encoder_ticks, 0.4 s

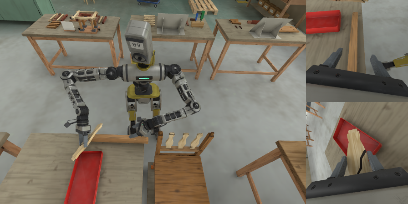R joints 39 89 -52 119 -133 43 98, 479 -403 974, 74 -4 -68, -52 -67 -53, 57. L joints 64 25 -76 100 90 -50 134, 403 -96 955, -5 -77 -63, -95 23 -21, 80. Torso joints 425. Base. Camera 899 -36 1870, -63 9 -77, 9 100 4
2496,3065,1456,3403,537,2535,3162,57,2779,2331,1187,3189,3073,1474,3578,80,425,0,0,2048

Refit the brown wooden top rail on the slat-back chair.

2496,3066,1457,3404,537,2534,3162,47,2724,2249,1258,3050,3197,1508,3559,80,425,0,0,2048
